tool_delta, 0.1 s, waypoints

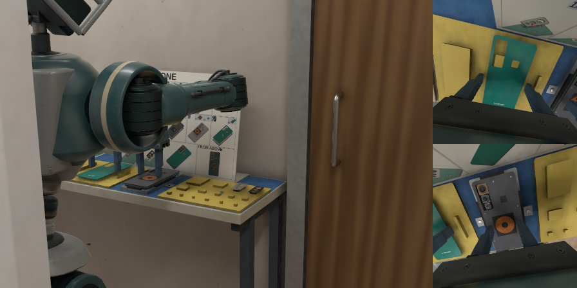R -190 486 1595, 0 100 0, 87 0 -49, 49. L -336 498 1693, 0 100 0, 87 0 -50, 88. Base. Camera 527, 0 25 97, 100 1 0

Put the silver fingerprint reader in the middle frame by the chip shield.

R503544494500500500471 L500500499500500499500 B500500500
